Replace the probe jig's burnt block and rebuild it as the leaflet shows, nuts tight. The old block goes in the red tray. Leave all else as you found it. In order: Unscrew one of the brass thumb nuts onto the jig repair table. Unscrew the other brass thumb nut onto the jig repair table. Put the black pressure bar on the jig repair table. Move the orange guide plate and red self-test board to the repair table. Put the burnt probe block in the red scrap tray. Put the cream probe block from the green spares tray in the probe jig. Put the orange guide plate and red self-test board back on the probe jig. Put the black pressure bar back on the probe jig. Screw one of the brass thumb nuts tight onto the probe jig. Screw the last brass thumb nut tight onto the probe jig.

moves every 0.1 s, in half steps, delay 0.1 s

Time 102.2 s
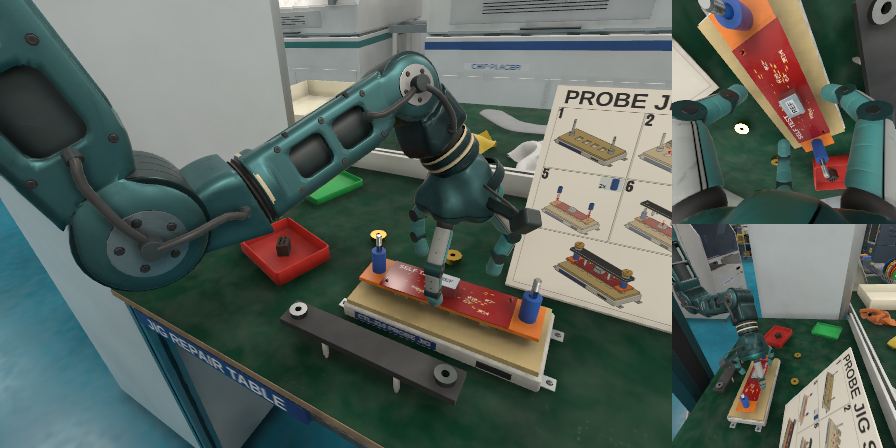C532 R531578346501600500400501502095t500444652i548528653m452528652e459535311

R429444457
R411470446500502502500
R405494443
R413522446
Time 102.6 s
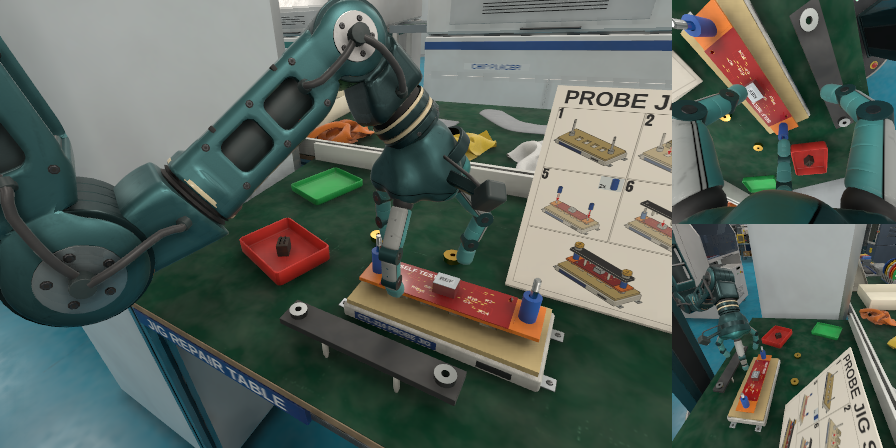C532 R516568337501600500400501503095t500444652i548528653m452528652e449537305

R429544457
R457550474
R482544489
R497528497
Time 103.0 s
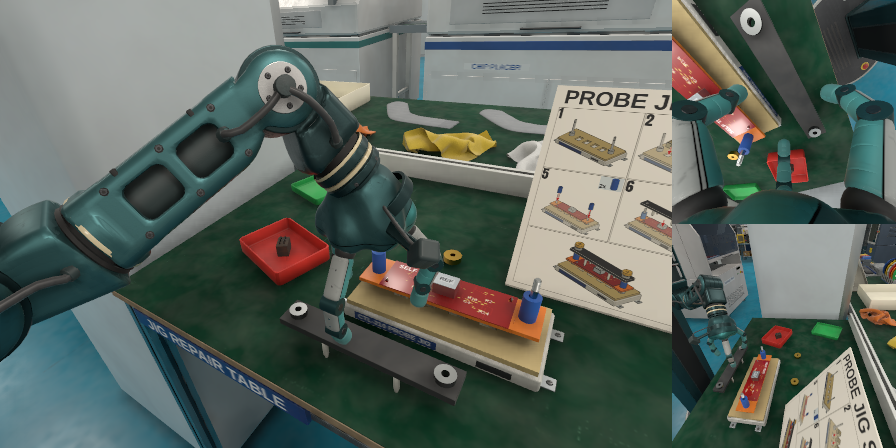C532 R503576329500600500400500503095t500444652i548528653m452528652e433537295

hold
hold
hold
R500514500t500505501i495497500m505497501
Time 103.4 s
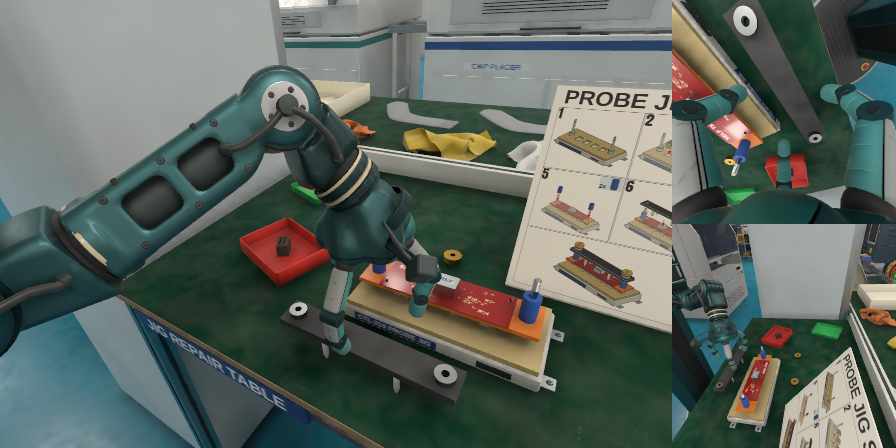C532 R503579328500600500400500503095t500444652i548528653m452528652e432537294

R500530500i491495500
R500546500t500505500i496498500
R500552500t500505500i496498500m504498500
R500544500t500505500i497498500m504498500
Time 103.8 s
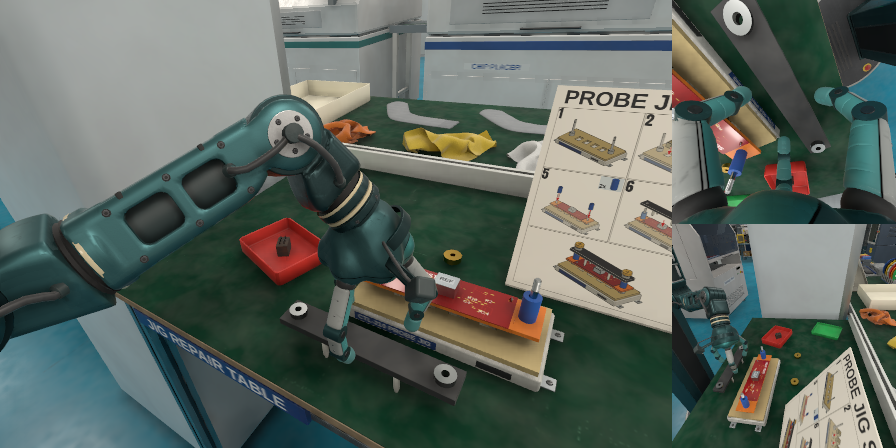C532 R503586328500600500400500503083t500450652i542524653m457525653e431537293

R498528500t500501500i498499500m502499500
R498514500t500505499i493496499m507496499
Rt500502500i498499500m502499500
Rt500506499i494497499m506496499
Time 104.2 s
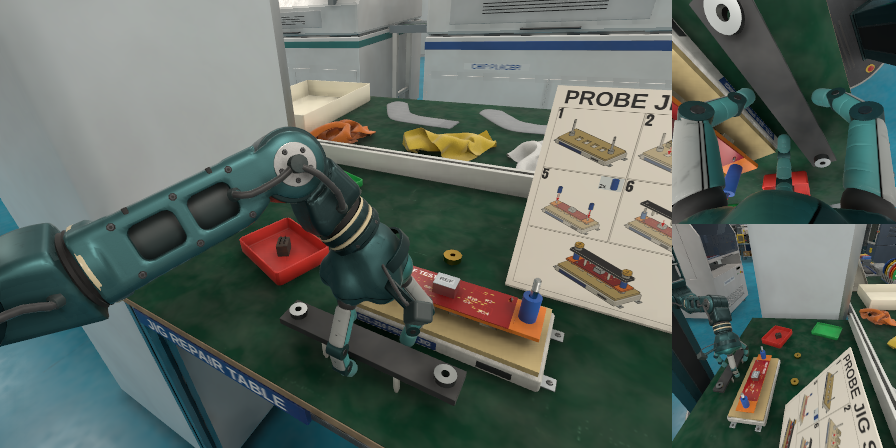C532 R503591328500600500400500503072t500455652i538522652m462522652e430536293

Rt500499500i502501500m498501500
Rt500502500i498499500m502499500
Rt500506501i494497501m506497501
Rt500511500i490494500m510494500
Rt500512500i490494500m511494500
Rt500512500i501500500m511494500
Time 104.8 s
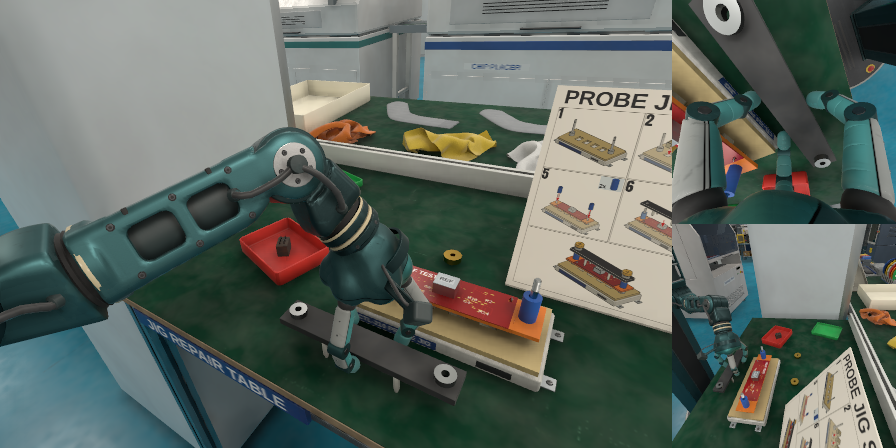C532 R503591328500600500400500503058t500462652i532519653m468519653e430536293

Rt500501500i496498499m503498499
R500500498500502500500t500501498i490494496m505497497
Rt500502497i482490494m507497496
Rt500505498m509496497
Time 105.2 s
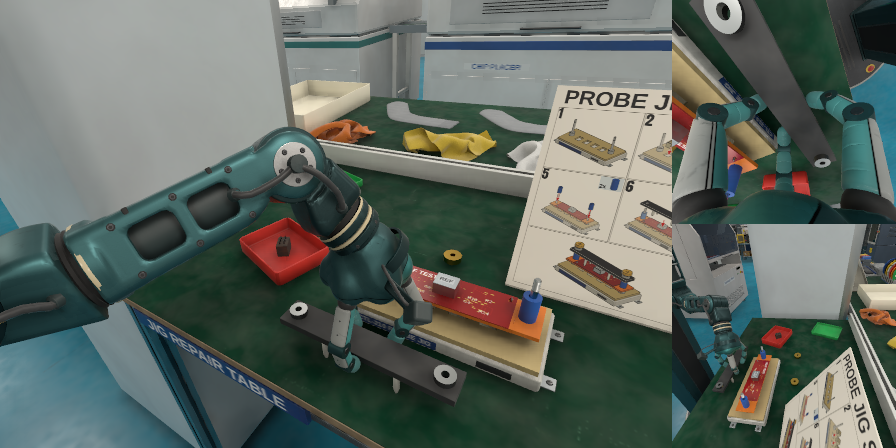C532 R503591328500600500400500504051t500468652i532519653m473516653e430536293

Ri487492496m508495497
R500496500t500505499
R500486500
R500470500
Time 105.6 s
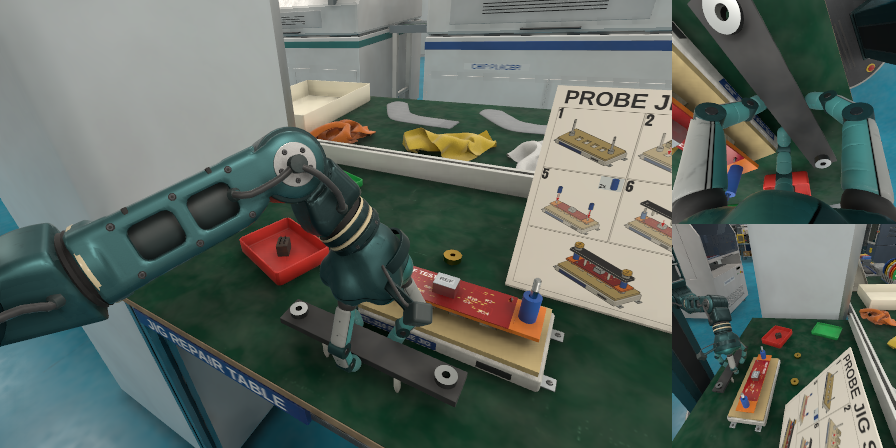C532 R503591328500600500400500504049t500469651i532518653m474515652e430536293

R501448502
R505428503
R516422510
R530426518
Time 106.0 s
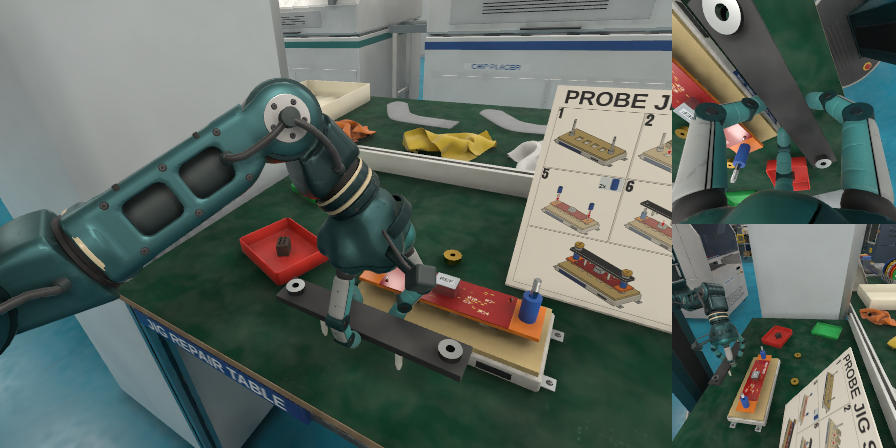C532 R504579329500600500400500504048t500469651i532518653m474515652e432537293

R550446529
R565464537
R571482543
R573492544500498500500
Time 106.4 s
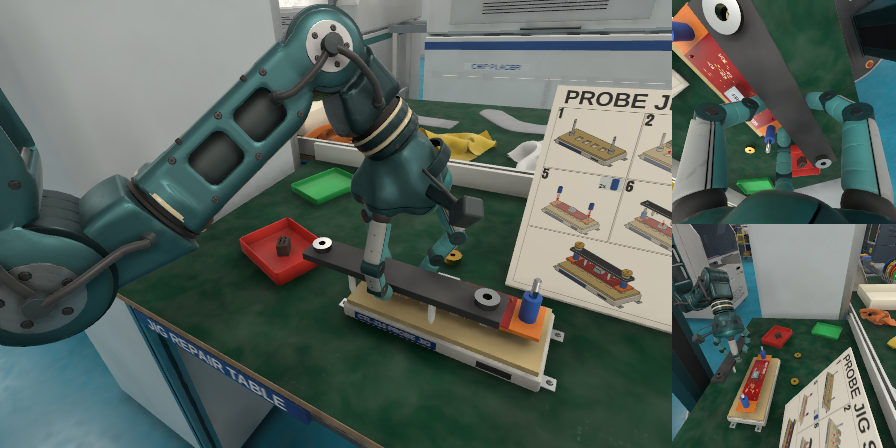C532 R515569335500600500400500504048t500469651i532518653m474515652e444537302

R570498543
R562498539
R546498528
R530498518
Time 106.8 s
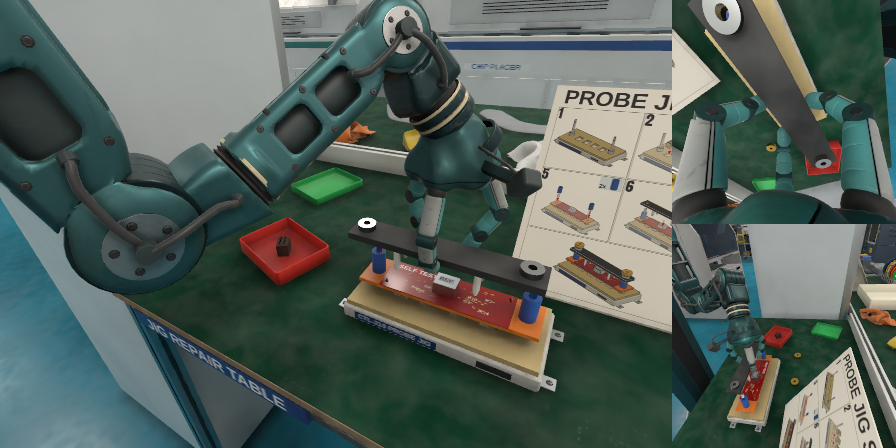C532 R529569344500600500400500503048t500469651i532518653m474515652e458535311

R514498508
hold
hold
R498506500
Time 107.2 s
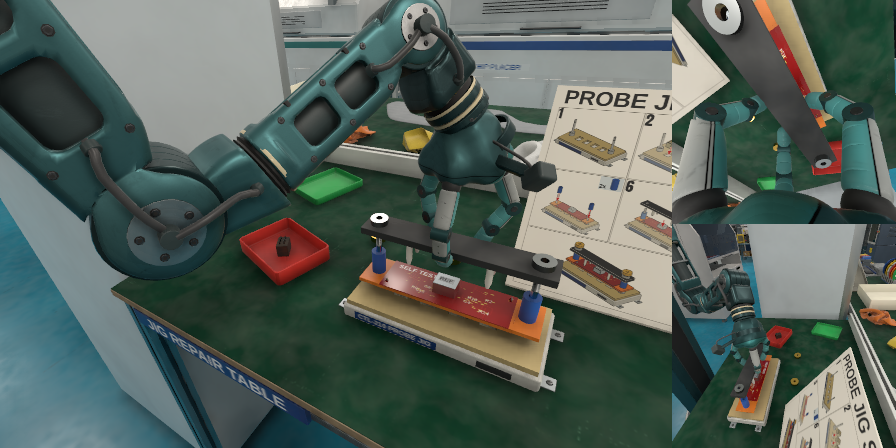C532 R532568346500600500400500503048t500469651i532518653m474515652e462534313

R498514501
R500516502
R500514500
R498510500
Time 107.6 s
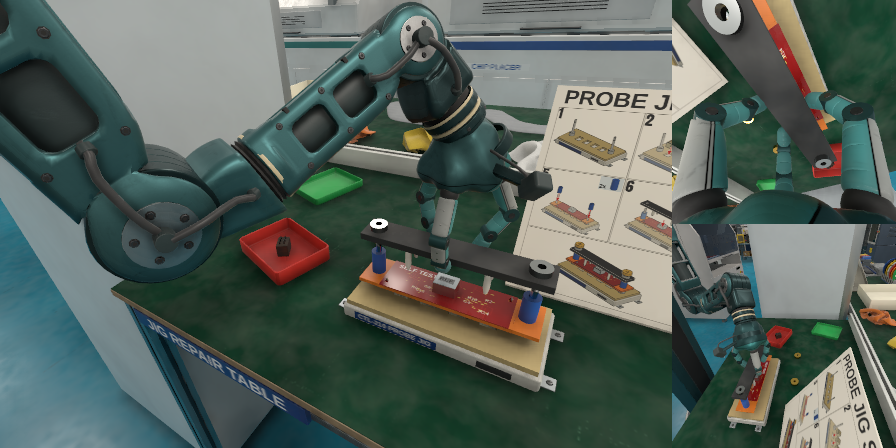C532 R532571346500600500400500503048t500469651i532518653m474515652e461534313

hold
R500498500
hold
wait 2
R500504500
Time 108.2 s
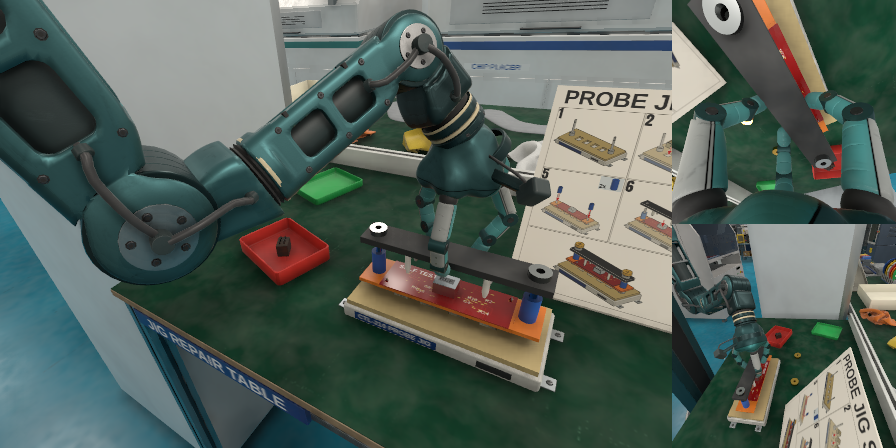C532 R531572346500600500400500503048t500469651i532518653m474515652e461534312

R500512500
R500516500
R500514500
R500508500
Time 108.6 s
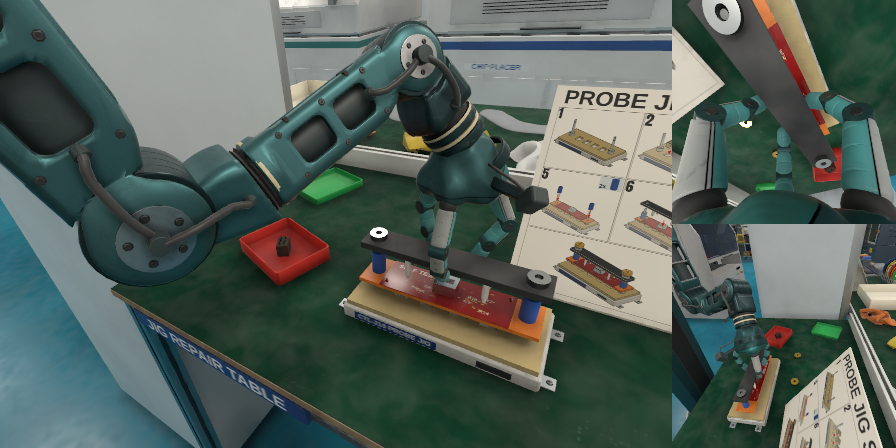C532 R532575346500600500400500503048t500469651i532518653m474515652e460534312

hold
R500500500
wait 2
R500496498
R502494499
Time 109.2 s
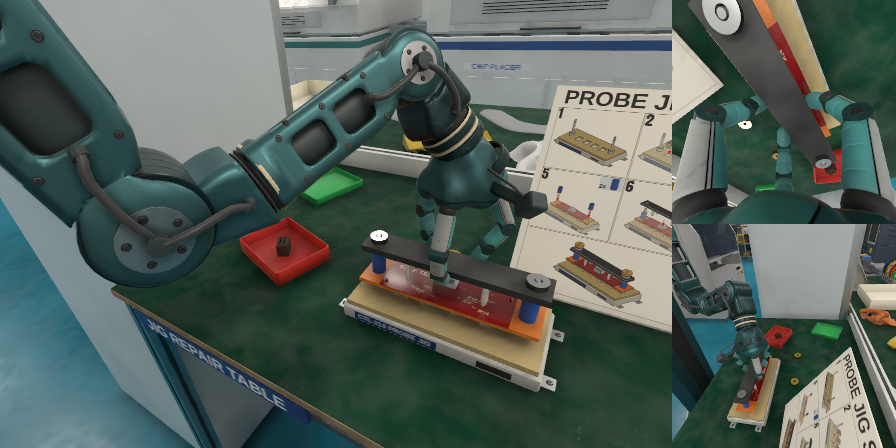C532 R532576346500600500400500503048t500469651i532518653m474515652e460534312

R500496500
R498498501
R495500503
R495500503
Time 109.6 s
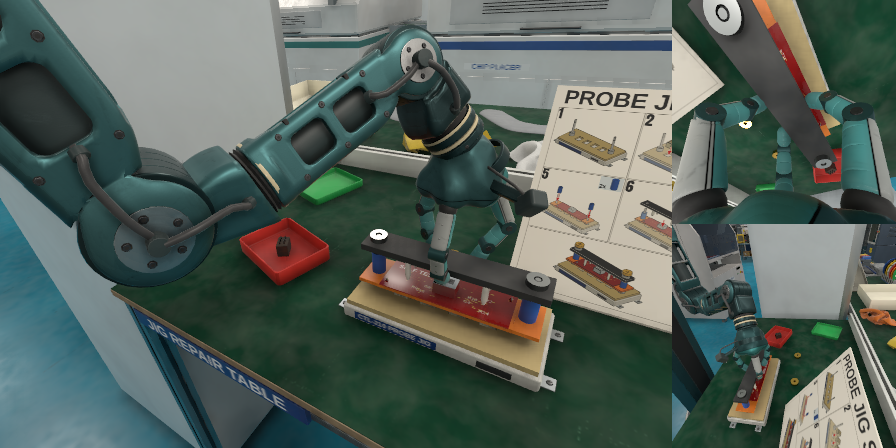C532 R531575346500600500400500503048t500469651i532518653m474515651e460534312

R498500500
R500502498
hold
hold
